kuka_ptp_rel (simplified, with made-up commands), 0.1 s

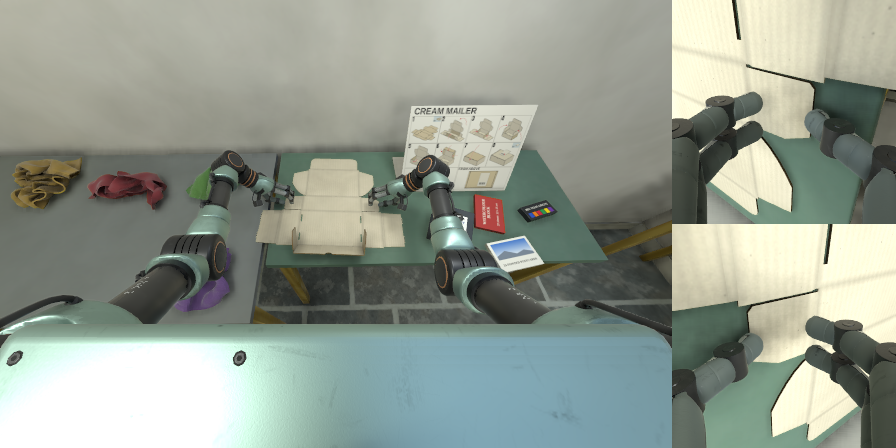R joints 31 5 58 38 -85 -95, 604 -151 30, 10 55 -83, -3 83 55, 30, tips 0 -24 145, 12 23 146, -12 23 146. L joints 37 8 47 41 -85 -102, 615 187 29, 7 -56 -82, 8 83 -56, 30, tips 0 24 145, 12 -23 147, -12 -23 146. Torso joints 766. Base. Head 0 60. Camera 122 0 711, 50 0 -87, 0 -100 0

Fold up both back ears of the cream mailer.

R: PTP_REL {A1 -0.04, A2 -0.40, A3 0.41, A4 -0.39, A5 -0.18, A6 0.41}
R: GRIP(29.4)
L: PTP_REL {A1 -0.06, A2 -0.32, A3 0.33, A4 -0.27, A5 -0.08, A6 0.36}
L: GRIP(30.2)
